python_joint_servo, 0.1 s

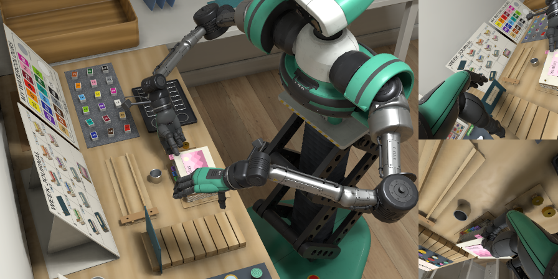R joints 6 61 -15 110 97 -66 117, 421 -191 62, 18 97 -18, -8 -16 -98, 0, tips 15 41 124, 24 53 125, 7 53 124, -10 43 56, -22 42 51. L joints 70 52 -58 106 84 -54 -9, 539 90 206, 12 -19 -98, -56 80 -22, 96, tips 15 12 123, 21 -106 124, 4 -106 125, -13 -107 122, -28 -104 102. Torso joints 242. Base. Camera 1242 1022 1553, -44 -56 -70, -79 61 1
right.servo_j([0.111, 1.072, -0.255, 1.927, 1.689, -1.150, 2.046])
right.gripper.move(0.000)
right.move_thumb(0.015, 0.041, 0.124)
right.move_index(0.024, 0.053, 0.125)
right.move_middle(0.007, 0.053, 0.124)
right.move_ring(-0.010, 0.043, 0.056)
right.move_little(-0.022, 0.042, 0.051)
left.servo_j([1.223, 0.904, -1.013, 1.843, 1.464, -0.949, -0.149])
left.gripper.move(0.096)
left.move_thumb(0.015, 0.012, 0.123)
left.move_index(0.021, -0.106, 0.124)
left.move_middle(0.004, -0.106, 0.125)
left.move_ring(-0.013, -0.107, 0.122)
left.move_little(-0.028, -0.104, 0.102)
torso.move(0.242)
base.move(0.000, 0.000, 0.000)

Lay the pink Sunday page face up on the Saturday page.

right.servo_j([0.141, 1.080, -0.274, 1.939, 1.662, -1.169, 2.089])
right.move_thumb(0.019, 0.058, 0.117)
right.move_index(0.022, 0.043, 0.121)
right.move_middle(0.006, 0.046, 0.121)
right.move_little(-0.021, 0.041, 0.052)
